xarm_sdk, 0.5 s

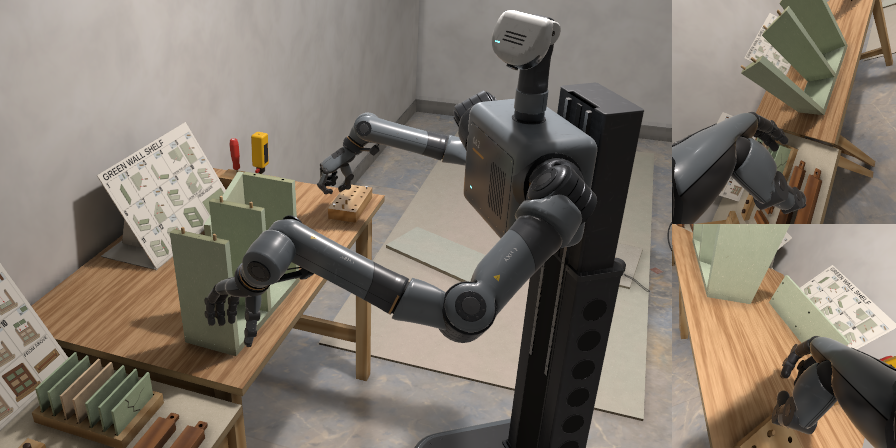R 322 -610 114, 0 1 -100, 100 1 0, 8, tips 17 29 108, 25 63 109, 6 44 75, -13 40 67. L 694 146 235, 18 11 -98, -37 93 3, 70, tips 17 -3 124, 27 -90 125, 6 -90 125, -16 -90 121. Base. Camera 764 1305 1092, -20 -85 -48, -97 23 -1
right.set_servo_cartesian([322.4, -610.2, 114.1, 180.0, -0.3, 90.4])
right.set_gripper_position(68)
right.move_thumb(17.1, 29.4, 107.9)
right.move_index(25.4, 63.1, 108.5)
right.move_middle(5.6, 44.0, 75.0)
right.move_ring(-13.1, 40.3, 66.7)
left.set_servo_cartesian([693.8, 146.0, 235.0, 178.2, 12.0, -158.7])
left.set_gripper_position(620)
left.move_thumb(16.7, -3.5, 123.7)
left.move_index(27.5, -89.8, 125.1)
left.move_middle(5.6, -90.2, 124.9)
left.move_ring(-16.5, -90.1, 120.9)
base.move(0.0, 0.0, 0.0)

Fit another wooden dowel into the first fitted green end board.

right.set_servo_cartesian([290.0, -653.3, 55.9, 180.2, 0.0, 86.7])
right.set_gripper_position(67)
right.move_thumb(17.1, 29.6, 107.8)
right.move_index(25.6, 63.1, 108.5)
right.move_middle(5.6, 44.2, 74.5)
right.move_ring(-13.4, 40.8, 66.3)
left.set_servo_cartesian([693.9, 146.1, 234.8, 178.2, 12.0, -158.7])
left.set_gripper_position(619)
left.move_thumb(17.4, -3.2, 123.8)
left.move_index(27.7, -89.6, 125.1)
left.move_middle(5.6, -90.9, 124.9)
left.move_ring(-16.7, -89.9, 120.7)
